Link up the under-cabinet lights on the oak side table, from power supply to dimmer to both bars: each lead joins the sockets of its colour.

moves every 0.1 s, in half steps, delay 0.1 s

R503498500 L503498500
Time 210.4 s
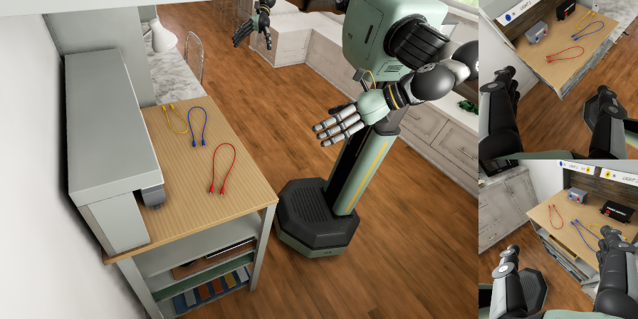C545 R518617540474550418405502532126t500425645i523574647m500574647r477574647e591604646 L565608399431568524544513589126t500576645i523426647m500426647r477426647e683588378

R503494500 L503494500
R501480501e500482500 L501480501e499482499
R503462503e500464500 L501462501e500464500
R503452503e500456500 L504452501e499454499
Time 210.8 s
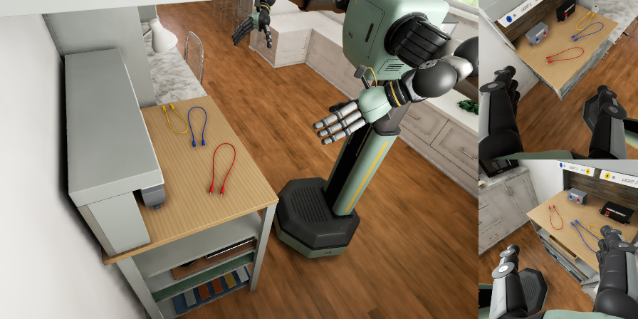C545 R518614540474550418405502532126t500425645i523574647m500574647r477574647e590602646 L565605399431568524544513589126t500576645i523426647m500426647r477426647e683587378

R504450501e497456500 L504448501e497456497
R503454500e497458500 L501454501e497458497
R503462500e499464499 L501462501e499462499
R501470501e501466499 L501470501e503464503
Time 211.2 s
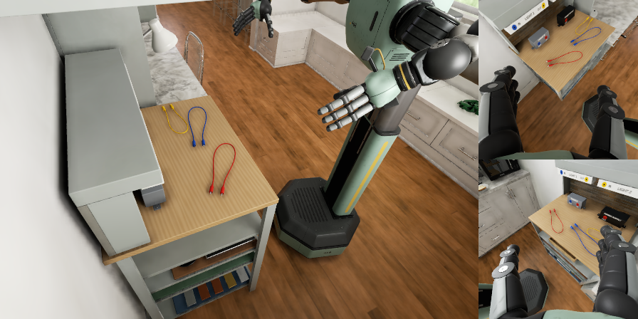C545 R518604540474551418405502532126t500425645i523574647m500574647r477574647e590592646 L565595399431568524544513589126t500576645i523426647m500426647r477426647e682577378

R501484501e504476499 L503484500e504476504
hold
hold
L501498501
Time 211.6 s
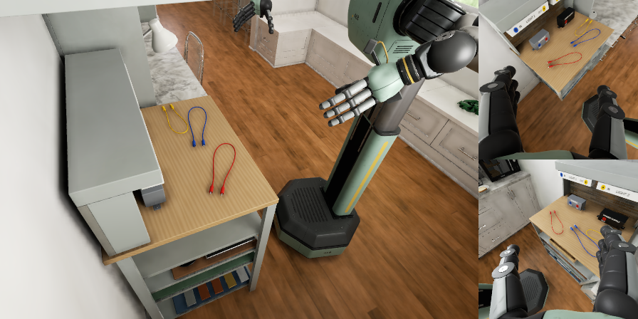C545 R518601540474550418405502532126t500425645i523574647m500574647r477574647e591587646 L565592399431568524544513589126t500576645i523426647m500426647r477426647e683572378

hold
hold
B503505504
B509515511
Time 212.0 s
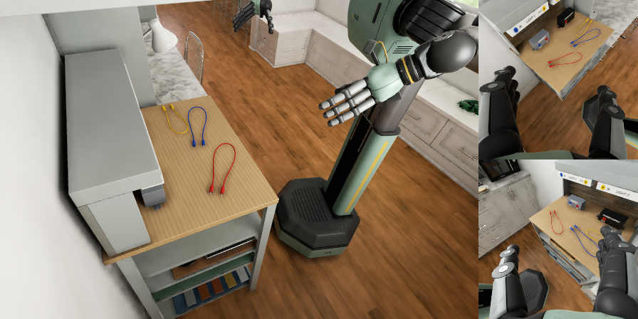C545 R518601540474550418405502532126t500425645i523574647m500574647r477574647e591587646 L565592398431568524544513589126t500576645i523426647m500426647r477426647e683572378

B517526519
B523536527
B527544533
B530550537
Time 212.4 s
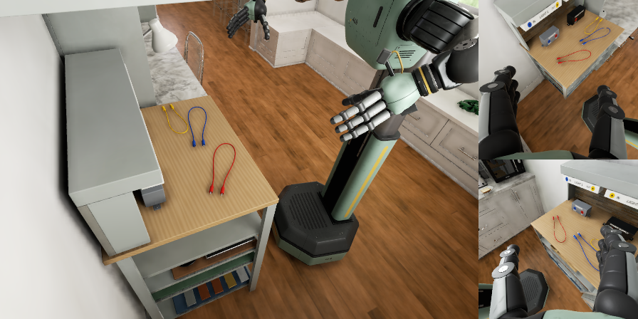C545 R511601518479550416403503525126t500425645i523574647m500574647r477574647e578588631 L568592381429568519537513592126t500576645i523426647m500426647r477426647e685572369

B533553539
B533553540
B531551539
B528546535
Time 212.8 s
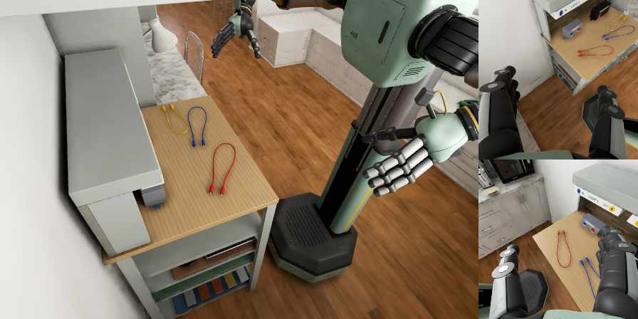C545 R500601476490551414401503513126t500425645i523574647m500574647r477574647e555587598 L573592346428568511526513596126t500576645i523426647m500426647r477426647e692572350

B524540530
L504496507 B519531524
B513520516
B506509507
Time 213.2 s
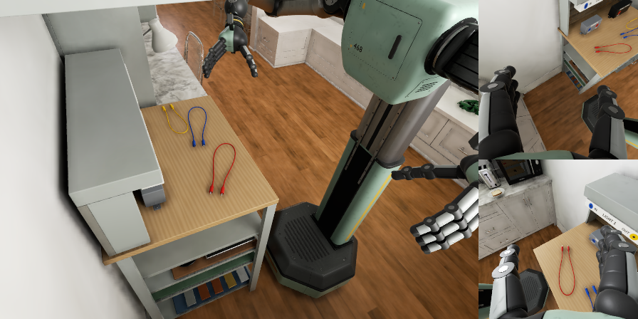C545 R497601445497551414400502505126t500425645i523574647m500574647r477574647e540587570 L581593322427568505518512598126t500576645i523426647m500426647r477426647e699572337

hold
hold
hold
hold
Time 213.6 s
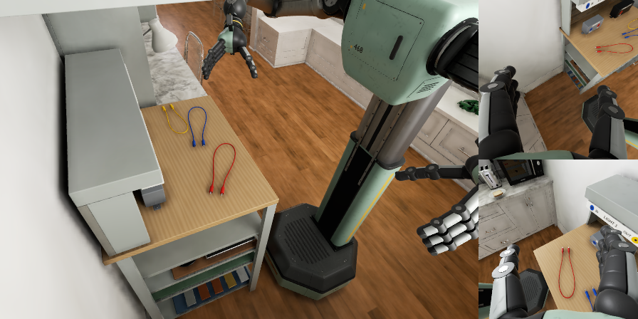C545 R497601446497550414400502504126t500425645i523574647m500574647r477574647e539587567 L582592323427568504518513598126t500576645i523426647m500426647r477426647e700572335

hold
hold
hold
hold
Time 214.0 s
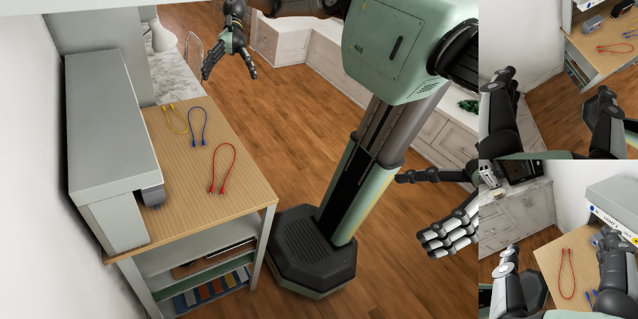C545 R497601444497551414400502504126t500425645i523574647m500574647r477574647e538587566 L581592321427568504518512598126t500576645i523426647m500426647r477426647e700572334

hold
hold
Ri500504499r500504499
Ri500512494r500512494
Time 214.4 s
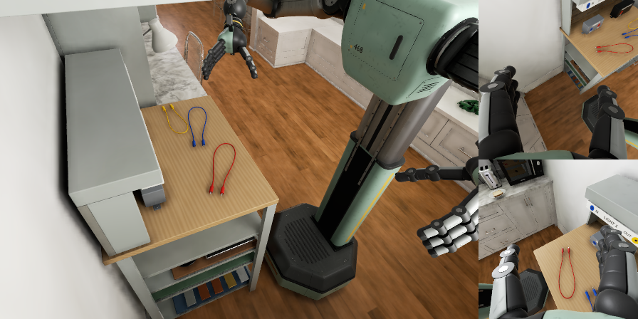C545 R497601445497550414400502504126t500425645i523574647m500574647r477574647e538587566 L581592322427568504518513598126t500576645i523426647m500426647r477426647e700572335

Ri500518490r500518490
Ri500517490r500517490
Ri500514491r500514491
Ri500511492r500511492
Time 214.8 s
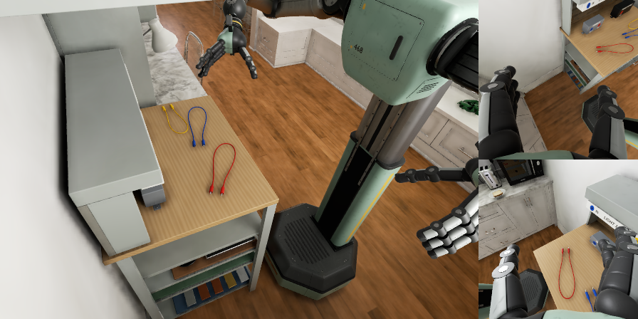C545 R497601444497550414400502504126t500425645i523592637m500574647r477592637e538587566 L581592322427568504518513598126t500576645i523426647m500426647r477426647e700572334

Ri500509493r500509493
hold
Rt500501500m500499500
R501506496t500505500m500496500
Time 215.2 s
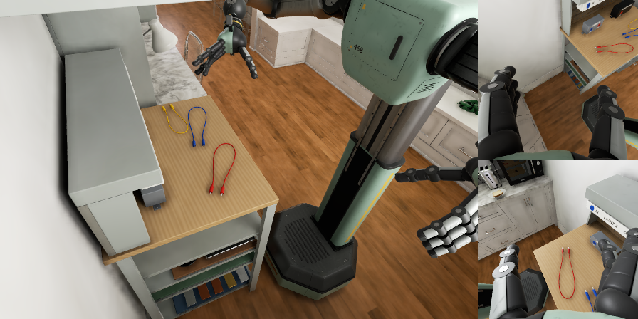C545 R497601445497550414400502504126t500424645i523602630m500574647r477602630e538587566 L581592322427568504518513598126t500576645i523426647m500426647r477426647e700572334

R502516490t500508500m500492500
R500528486501500501500t500510500m500490500
R500536480504500501500t500511500m500490500
R500542475504502501500t500509500m500490500
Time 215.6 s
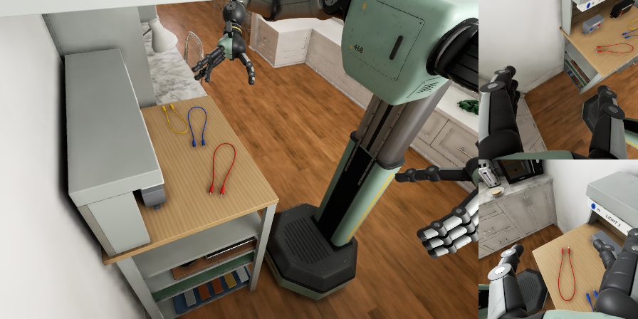C545 R497606442497551414400502504112t500433645i523602629m500564647r477602629e537590565 L581592322427568504518513598126t500576645i523426647m500426647r477426647e700572334

R499548473504502501500t500507499m500490499
R499550473506502503500t500506499m500489499
R500550472507502504500t500506500m500489500
R500548472507500504500t500507500m500489498
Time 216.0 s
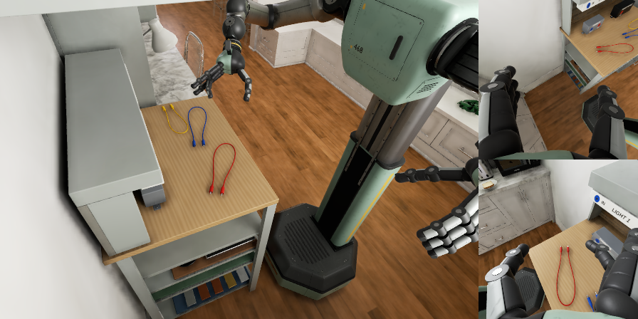C545 R496617435496555416400500505091t500442645i523602629m500551646r477602629e535597559 L581592322427568504518513598126t500576645i523426647m500426647r477426647e700572334

R499548473507500504500t500508500m500489493
R497550472508502503500t500509500m500489489
R499550473508504503500t500509498m500490486
R499548473508502503500t500509495m500490490
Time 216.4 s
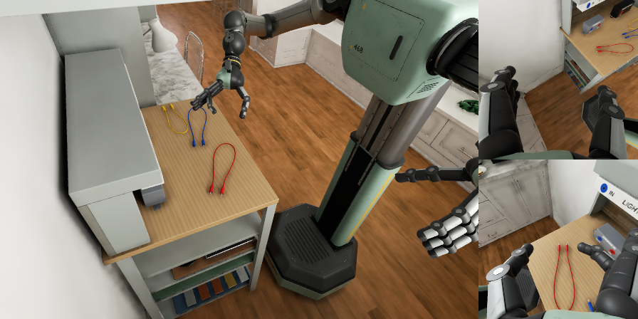C545 R496629429494559420400497506068t500450645i523602629m500536638r477602629e532604552 L581592322427568504518513598126t500576645i523426647m500426647r477426647e700572334

R500548475508502503500t500509492m500490495
R500550475508502503500t500509490m500489499
R500550475507502504500t500509488m500495500
R499550473508504506500t500510491m500495500
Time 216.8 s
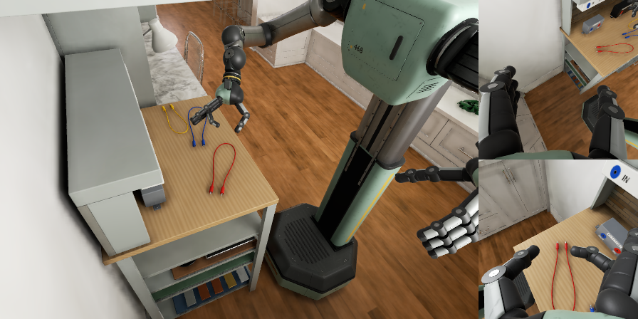C545 R496640423492564424400495507044t500462637i523602629m500524631r477602629e531610544 L581592322427568504518513598126t500576645i523426647m500426647r477426647e700572335

R499550473510504504500t500508494m500497500
R499550476508502503500t500507498
R499552476508502503500t500506500
R500552477508502503500t500506501
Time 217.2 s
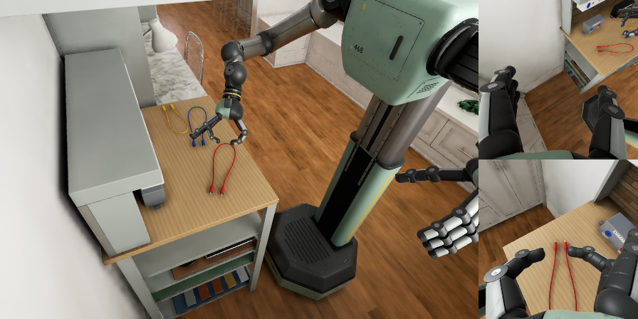C545 R495652417488569428401491508031t500472628i523602629m500521631r477602629e530615537 L581592322427568504518513598126t500576645i523426647m500426647r477426647e700572335

R500552477508502503500t500503500m500497499
R499552479507504504500t500500501m500499500
R499552479507504504500t500502500
R500554480507502501500t500502499i500499501m500497499r500499501
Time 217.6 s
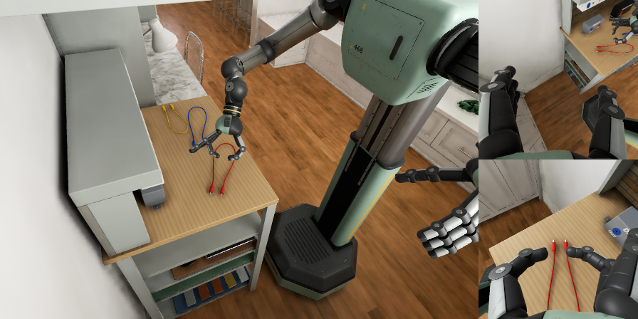C545 R495664411485573433401488509026t500475629i523602629m500519630r477602629e531620530 L581592322427568504518513598126t500576645i523426647m500426647r477426647e700572335

R499552482506502503500t500503499i500500499m500501500r500500499
R499554484506502503500t500502500
R500554486504502501500i500501499r500501499
R500550489
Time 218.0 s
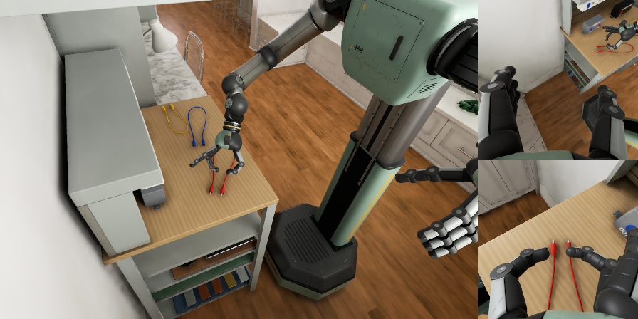C545 R494676407483576437401487510024t500478629i523602629m500519630r477602629e533625524 L581592321427568504518513598126t500576645i523426647m500426647r477426647e700572335

R500542494
R500532500e503504494
R501520501
R500508503
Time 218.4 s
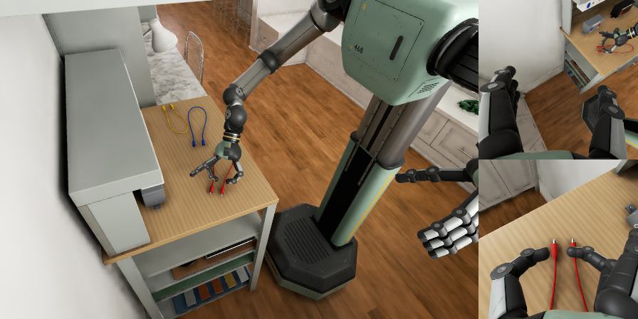C545 R494685405483576437401486510024t500478629i523603629m500520630r477603629e535627521 L582592322427568504518513598126t500576645i523426647m500426647r477426647e700572335

R503504503
R501500501
hold
hold
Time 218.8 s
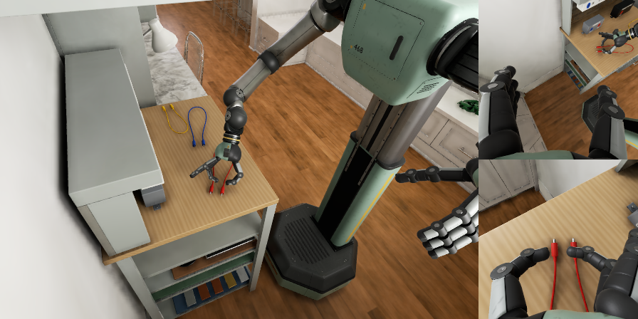C545 R494686405483576437401486510024t500478629i523603629m500520630r477603629e535627521 L582592322427568504518513598126t500576645i523426647m500426647r477426647e700572335

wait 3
R501496504
hold
R501498504
hold
hold
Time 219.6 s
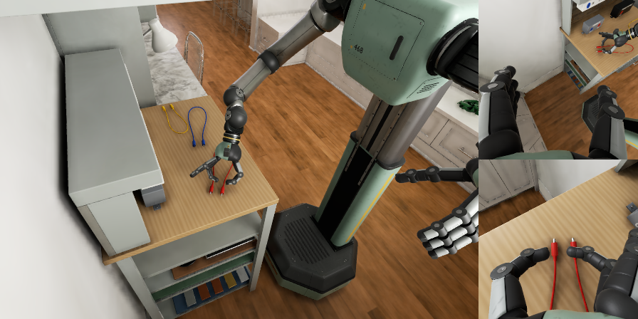C545 R494686406483576437401486510024t500478629i523603629m500520630r477603629e535627522 L582592322427568504518513598126t500576645i523426647m500426647r477426647e700572335

R501500501t500503500m500498500
R501504501t500503499i500499501m500497499r500499501
R504508501t500501500m500499500
R504510501501500501500t500501499m500498499
R504510501t500504498i500496503m500493497r500496503
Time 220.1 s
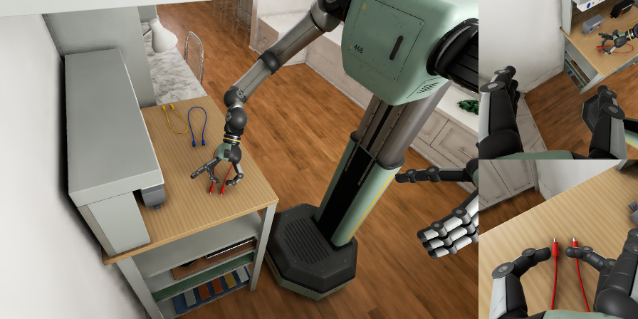C545 R495687405483576437401486510020t500480629i523602629m500518630r477602629e536628521 L581592322427568504518513598126t500576645i523426647m500426647r477426647e700572335

R503510500t500499500i500501500m500500501r500501500
R503508500t500502499i500499501m500496499r500499501
R504508501t500499501i500503498m500503502r500503498
R503510503
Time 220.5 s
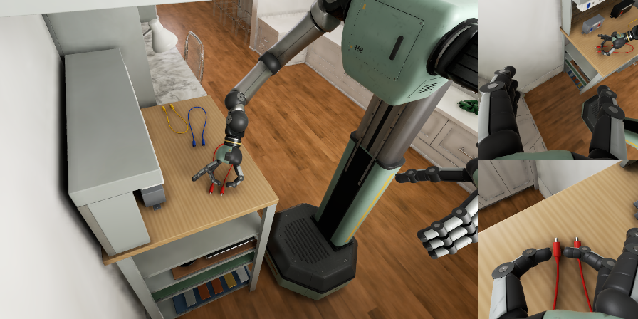C545 R495689405483576437402486510016t500481628i523601630m500515629r477601630e536628521 L581592321427568504518513598126t500576645i523426647m500426647r477426647e700572335

R501510501
R501510501
R501510504
R501510504
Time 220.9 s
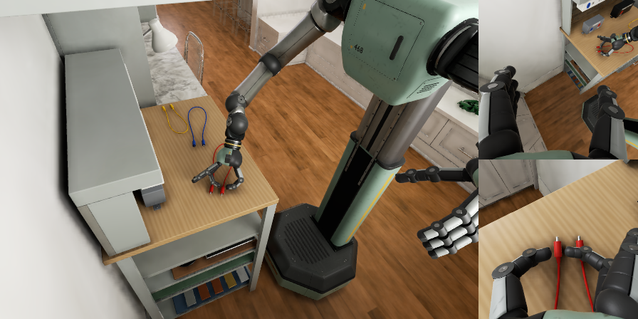C545 R495692405483576437402486510018t500481629i523602630m500517631r477602630e537629520 L582592322427568504518513598126t500576645i523426647m500426647r477426647e700572335

R501510501
R501510501
R500510503
R500510503
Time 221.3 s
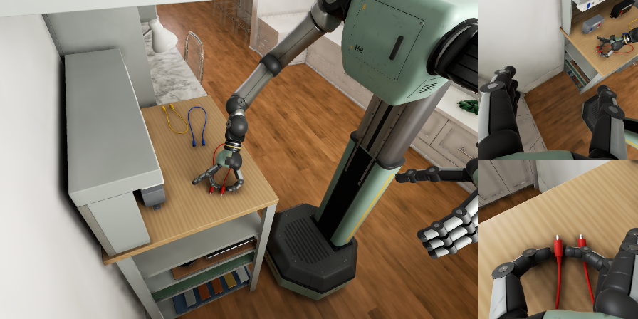C545 R495694405483576437402486510018t500481629i523602630m500517631r477602630e538630520 L582592322427568504518513598126t500576645i523426647m500426647r477426647e700572335

R500498503
hold
hold
R501498501
